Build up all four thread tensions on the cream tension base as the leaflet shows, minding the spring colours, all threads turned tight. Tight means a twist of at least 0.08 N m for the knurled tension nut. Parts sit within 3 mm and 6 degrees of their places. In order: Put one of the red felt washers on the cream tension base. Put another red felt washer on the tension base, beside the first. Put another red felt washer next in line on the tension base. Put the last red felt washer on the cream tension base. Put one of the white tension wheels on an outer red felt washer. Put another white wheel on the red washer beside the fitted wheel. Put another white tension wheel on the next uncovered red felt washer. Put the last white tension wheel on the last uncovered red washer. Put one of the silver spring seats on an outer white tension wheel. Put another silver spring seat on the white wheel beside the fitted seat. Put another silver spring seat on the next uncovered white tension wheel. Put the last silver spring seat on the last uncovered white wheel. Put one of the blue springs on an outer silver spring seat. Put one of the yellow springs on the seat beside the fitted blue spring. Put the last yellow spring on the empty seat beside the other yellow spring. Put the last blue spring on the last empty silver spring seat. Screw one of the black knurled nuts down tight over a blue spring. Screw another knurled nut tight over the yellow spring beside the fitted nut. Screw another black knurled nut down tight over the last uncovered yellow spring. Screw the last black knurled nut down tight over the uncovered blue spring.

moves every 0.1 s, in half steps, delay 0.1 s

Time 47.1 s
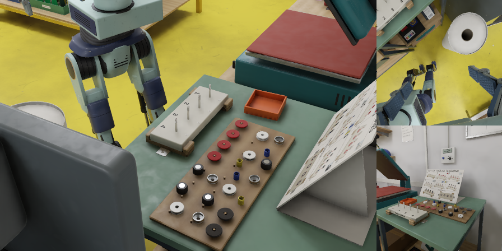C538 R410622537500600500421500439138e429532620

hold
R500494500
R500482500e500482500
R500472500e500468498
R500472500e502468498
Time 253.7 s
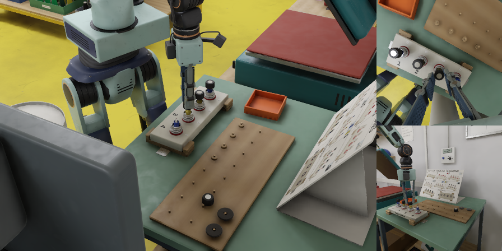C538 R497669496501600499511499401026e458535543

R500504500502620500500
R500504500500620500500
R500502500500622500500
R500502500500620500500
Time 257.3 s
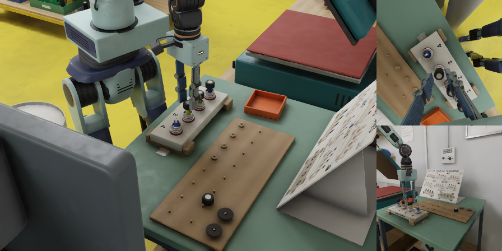C538 R497669496500600500426500567034e472536552

R500500500500382500500
R500500500500380500500
R500500500500384500500
R500500500502382500500
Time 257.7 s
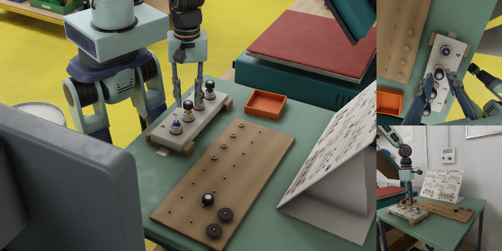C538 R497669496500600499401500484034e467535548

R498500500502380500500
R500500500500384500500
R500500500500382500500
R500500500500384500500
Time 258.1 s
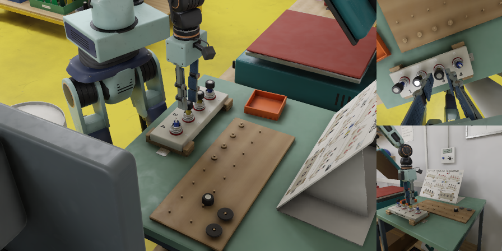C538 R497669496500600500451500413034e462535545

R500500500500382500500
R500500500500382500500
R500500500500382500500
R500500500500382500500
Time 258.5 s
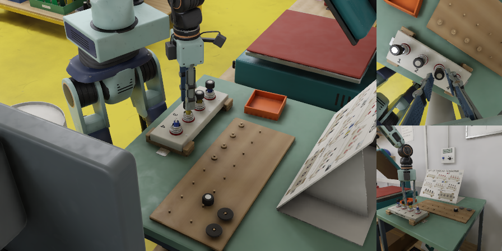C538 R497669496500600500538500408034e458535542

R500500500500384500500
R500500500500384500500e484504491
R500500500500384500500
R500500500500382500500
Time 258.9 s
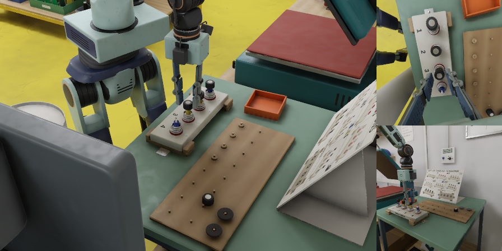C538 R497669496500600500596500471034e454536539

R500500500500380500500
R500500500500390500500
R500500500500432500500
hold
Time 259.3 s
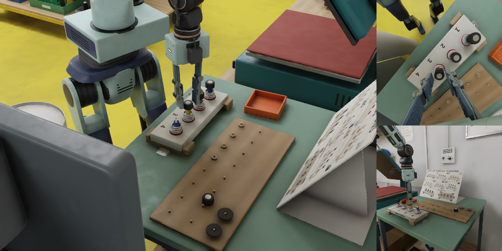C538 R497669496499600500586501551034e449537536

hold
R500500500500500498487
hold
hold
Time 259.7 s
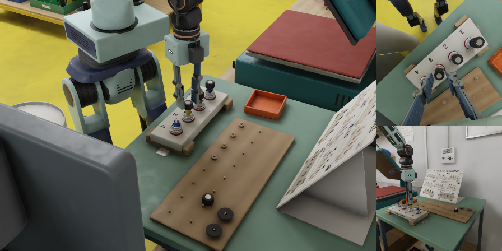C538 R497669496500600500584500555028e448537535

hold
R500500500502510500500
R500500500502550500500
R500500500500594502494
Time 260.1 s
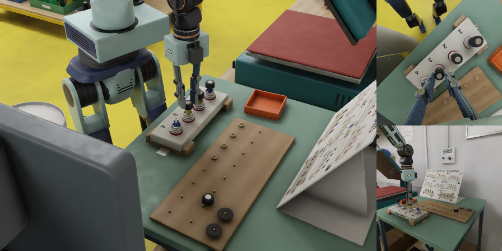C538 R497669496500600501588499548026e448537535

R500500500500614502500
R500500500500618500500
R500500500500618500500
R500500500500618502500
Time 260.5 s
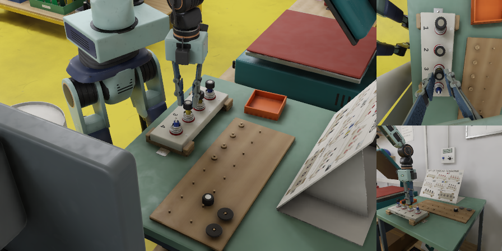C538 R497669496501600500594500465026e453536538

R500500500500618502500
R498500500500620500500
R498500500500618500500
R498500500500616500500
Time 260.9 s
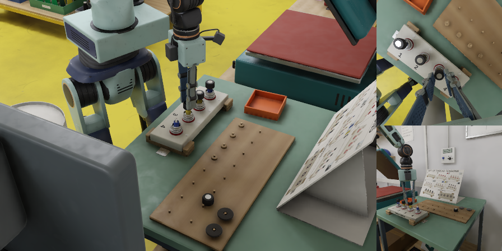C538 R497669496501600500532500405026e457535542

R498500500500620500500
R498500500502618502500
R498500500502618500500
R498500500500618500500
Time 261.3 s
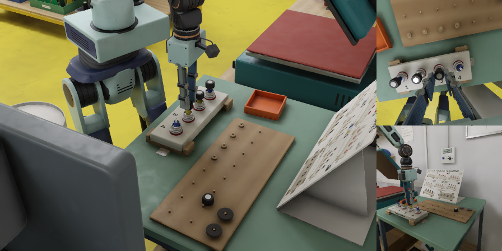C538 R497669496500600500445500416026e462535545

R498500500500616500500
R498500500500618500500
R498500500500618500500
R498500500500618500500
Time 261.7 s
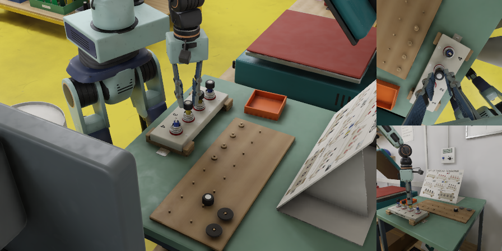C538 R497669496500600499400500490026e466535548

R498500500500618500500
R498500500500620500500
R500500500500618500500
R500500500500618500500
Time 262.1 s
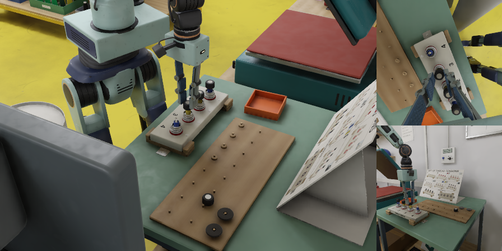C538 R497669496500600500438500579026e472536552

R500500500500620500500
R500500500500618500500
R500500500500618500500
R500500500500616500500
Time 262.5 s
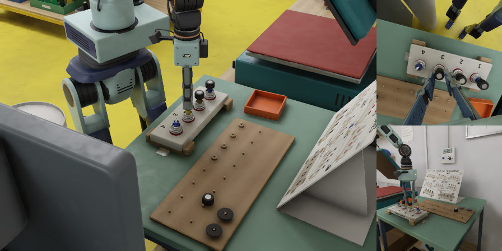C538 R497669496500600500513500599026e476537554

R500500500500618500500
R500500500500608502500
R500500500500568502500
R500500500498522500500
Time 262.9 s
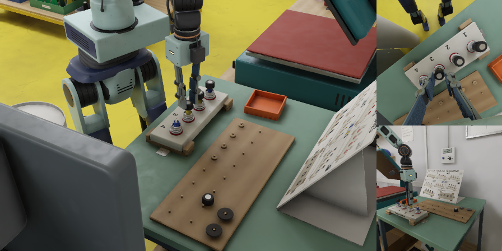C538 R497669496500600501581500558026e482539558

hold
R500500500500500500500
hold
R500500500500500502510
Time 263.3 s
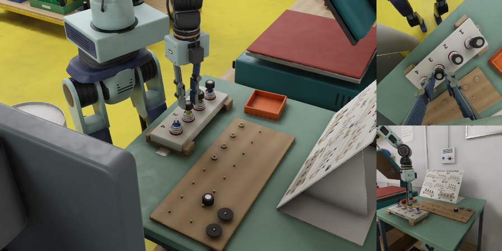C538 R497669496500600500584500554026e483539559

R500500500500500500508
hold
R498500500
R498500500500492500500
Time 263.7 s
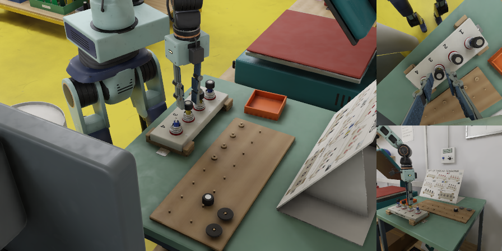C538 R497669496500600500584500554034e483539559

R500500500500450502500
R500500500500406502500
R500500500500386500500
R500500500502382500500
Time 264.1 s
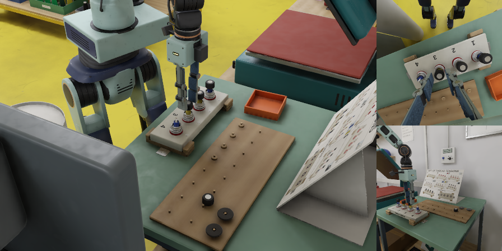C538 R497669496499600500549500587034e481538557

R500500500502382500500
R500500500500382500500
R500500500500382500500
R500498500500382500500
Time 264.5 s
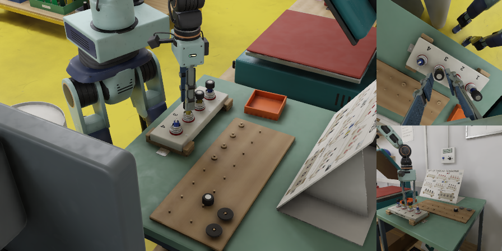C538 R497669496499600500462500593034e474537553

R500500500500382500500
R500500500502382500500
R500500500502382500500
R500500500500384500500
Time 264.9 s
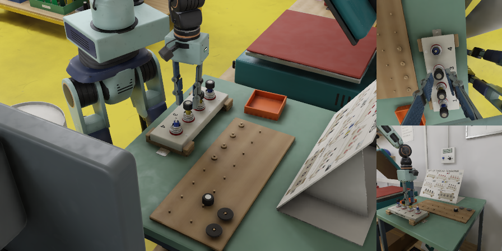C538 R497669496500600500402500517034e468535549

R500500500500382500500
R500500500500384500500
R500500500500382500500
R500500500502382500500
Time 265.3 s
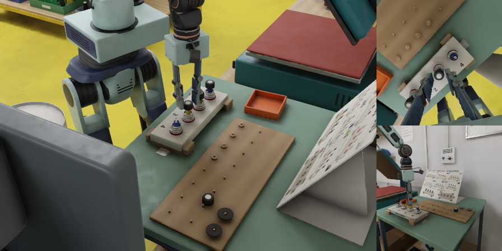C538 R497669496500600499418500443034e464535547

R500500500502380500500
R500500500500384500500
R500500500500384500500
R500500500500380500500
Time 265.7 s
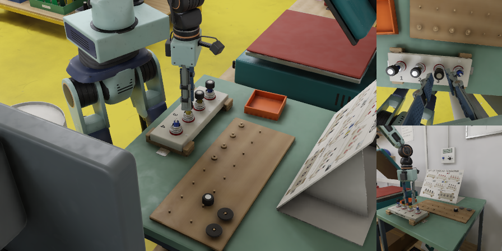C538 R497669496500600500494500400034e460535544

R500500500500384500500
R500500500500382500500
R500500500500382500500
R500500500500382500500
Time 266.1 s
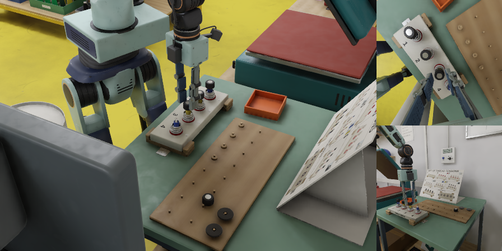C538 R497669496500600500574500433034e456536540

R500500500500382498500
R500500500500382498500e481502487
R500500500500384500500
R500500502500390500500
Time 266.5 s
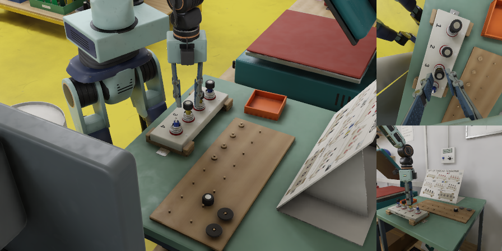C538 R497669496500600500596500527034e450537536

R500500500500432500500
R500500500500476500500
hold
R500500500500502500487
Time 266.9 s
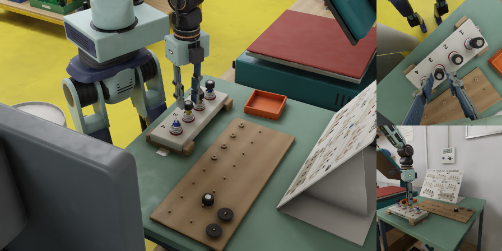C538 R497669496500600500583500555034e448537535

hold
hold
hold
R500500500500508500500
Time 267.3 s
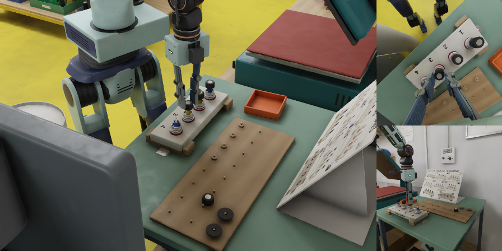C538 R497669496500600500584500554026e448537535

R500500500500550500500
R500500500500594500494
R500500500500612500500
R500500500500616500500
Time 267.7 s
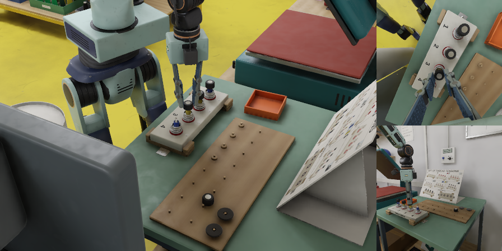C538 R497669496500600500600500498026e452536537

R500502500500618500500
R500502500500620500500
R498502500500618500500
R498502500500616500500
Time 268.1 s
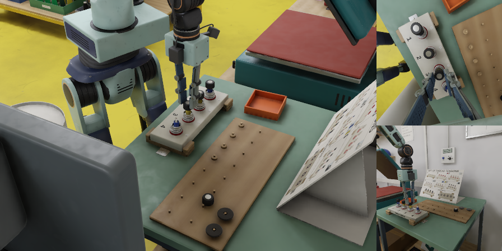C538 R497669496501600500569500428026e455536540

R498502500500618500500
R498502500500618502500
R498502500500618502500
R498502500500618500500
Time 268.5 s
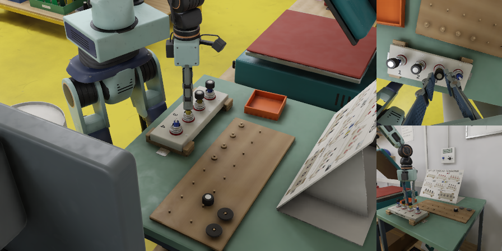C538 R497669496500600500487500401026e460535543

R498502500500616500500
R498502500500618500500
R498502500500616500500
R498502502502618500500
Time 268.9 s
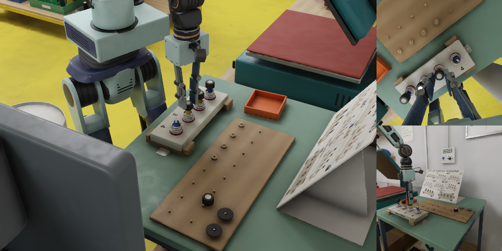C538 R497669496501600499414500448026e464535547

R498502502502618500500
R498502502500618500500
R498502502500618500500
R500502502500616500500
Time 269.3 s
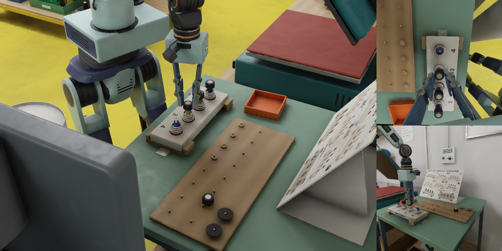C538 R497669496500600500411500545026e470536550

R500502502500616500500
R500502502500618500500
R500502500500616500500
R500502500500616500500
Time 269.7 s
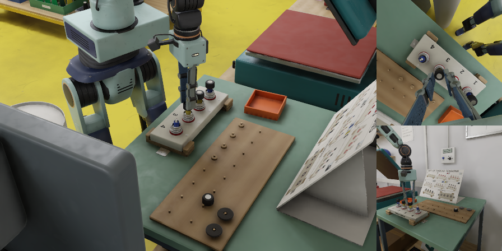C538 R497669496500600500479500598026e475537554

R500502500500618500500
R500502500500618500500
R500502500500616500500
R500500500500610500500
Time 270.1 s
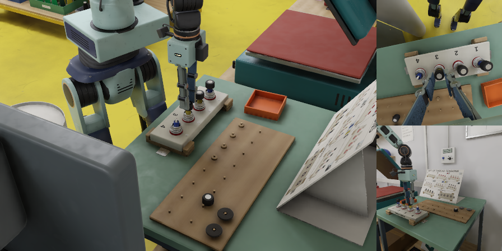C538 R497669496500600500554500584026e480538556

R500500500500570500500
R500500500500524500500
hold
hold
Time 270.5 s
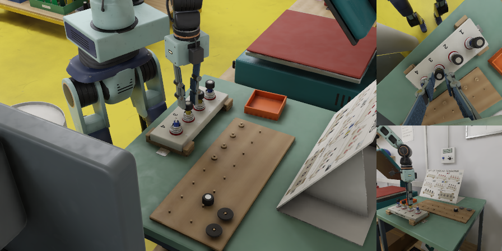C538 R497669496500600500584500555026e484540559

R500500500500500500510
R500500500500500500508
hold
hold
R500500500500474500500
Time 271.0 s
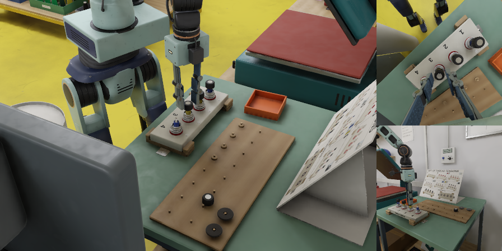C538 R497669496500600500584500555034e484540559

R500500500500426502500
R498500498500394502500
R500500500500382500500
R500500500500384500500
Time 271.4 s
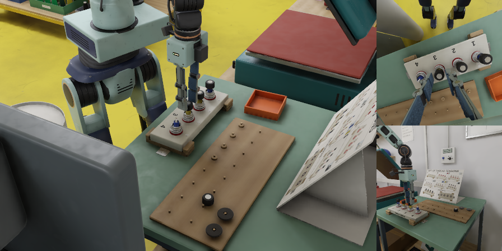C538 R497669496499600500549500587034e481538557

R500500500500382500500
R500500500502380500500
R500500500502382500500
R500500500500382500500
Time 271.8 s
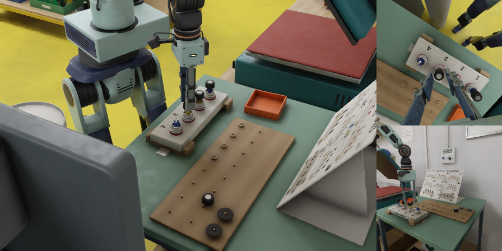C538 R497669496500600500462500593034e474536553

R500500500500382500500
R500500500500382500500
R500500500502384500500
R500500500502384500500
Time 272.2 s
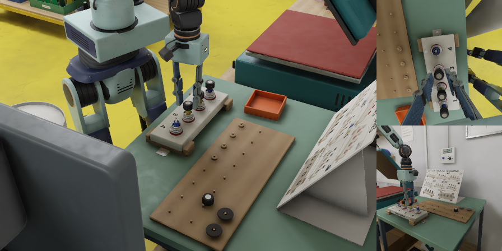C538 R497669496500600499404500528034e469535550

R500500500500380500500
R500500500500382500500
R500500500500384500500
R500500500500386500500
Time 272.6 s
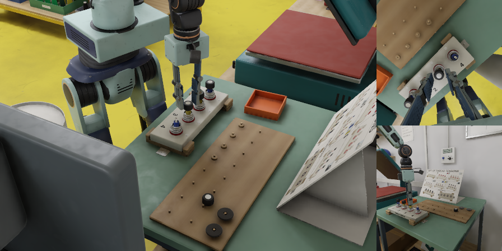C538 R497669496500600500419500442034e464535546

R500500500500384500500
R500500500500382500500
R500500500500382500500
R500500500500382500500
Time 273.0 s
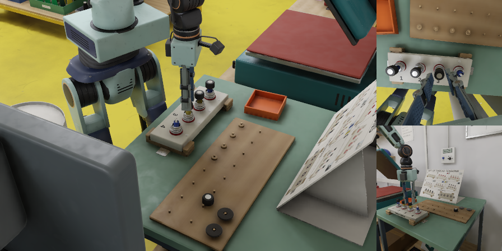C538 R497669496500600500493500400034e460535543

R500500500500384500500
R500500500500382500500
R500500500500382500500
R500500500500380500500
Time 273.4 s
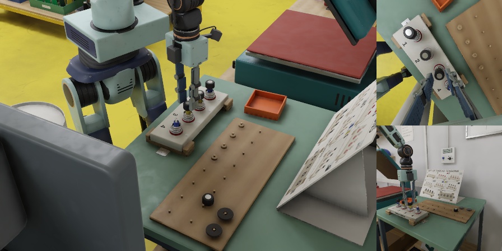C538 R497669496500600500574500432034e455536540

R500500500500382500500
R500500500500384500500
R500500500500384500500
R500500500500410500500e486504491
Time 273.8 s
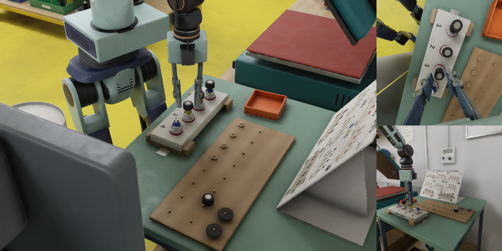C538 R497669496500600500599500516034e450537536

R500500500500456500500
hold
hold
R500500500500502500479
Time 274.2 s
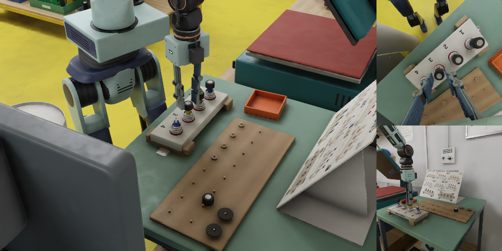C538 R497669496500600500583500555034e448537534

R500500500
hold
hold
R500500500500526500500
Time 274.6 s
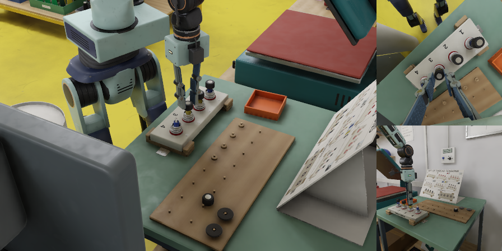C538 R497669496500600500584500555026e448537534

R500500500500574500500
R500500500500606500500
R500500500500616500500
R500502500500616500500
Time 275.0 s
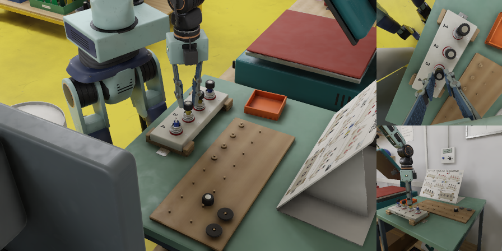C538 R497669496500600500600500509026e451537537

R500502500500620500500
R498502500500620500500
R498502500500616500500
R498502500500618500500
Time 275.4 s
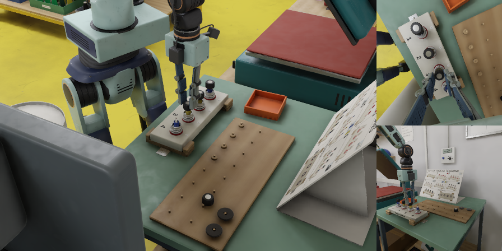C538 R497669496500600500569500428026e456536540

R498502500500618500500
R498502500500616500500
R498502500500618500500
R498502500500618500500
